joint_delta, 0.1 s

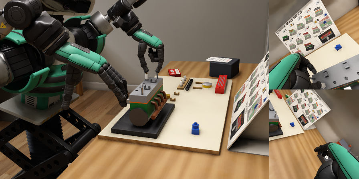R joints 122 93 -76 107 107 -83 -12, 459 -398 1027, 0 1 -100, 87 50 1, 96, tips 15 -12 123, 21 106 124, 4 106 125, -13 107 122, -28 104 102. L joints 145 28 -102 120 88 -85 100, 453 16 981, -1 0 -100, -98 -18 1, 11, tips 15 -28 125, 16 -66 126, 6 -43 74, -10 -40 65, -21 -39 60. Torso joints 142. Base. Camera 759 -907 1256, -35 87 -34, 93 36 -6

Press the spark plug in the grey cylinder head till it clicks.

R500499500499500500500500t500500500 L496499496503493503505501t500500500i500500500m500500500r500501500l501500499 B500500500
